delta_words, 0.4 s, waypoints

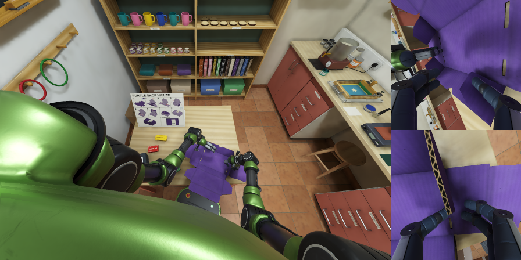R 268 995 261, 0 100 -4, 91 -1 -41, 20, tips 0 -18 142, 12 23 144, -12 16 144. L 125 942 378, 72 62 -32, -44 76 48, 59, tips 0 39 146, 12 -38 146, -12 -37 146. Base. Camera 1812, 0 86 50, 100 0 0

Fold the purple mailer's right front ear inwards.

R down 11 near 2 tipnear 1 open 4t500496503i500498503m500504502 L left 25 up 5 tipaway 0 open 1t500500500i500500500m500500500 B500500500
